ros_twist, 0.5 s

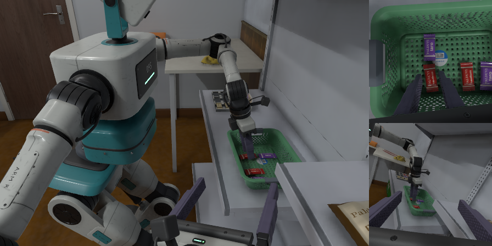R 399 -338 250, 30 95 -7, 92 -27 27, 128. L 477 94 30, 26 8 -96, 29 -96 0, 38. Base. Camera 364 -694 589, -14 86 -50, 99 16 -1

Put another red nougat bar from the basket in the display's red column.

right_twist: {linear: {x: 0.000, y: 0.000, z: 0.000}, angular: {x: 0.00, y: 0.00, z: 0.00}}
right_gripper: {position: 0.128}
left_twist: {linear: {x: 0.001, y: 0.001, z: -0.015}, angular: {x: 0.00, y: 0.00, z: 0.00}}
left_gripper: {position: 0.023}
cmd_vel: {linear: {x: 0.000, y: 0.000}, angular: {z: 0.000}}
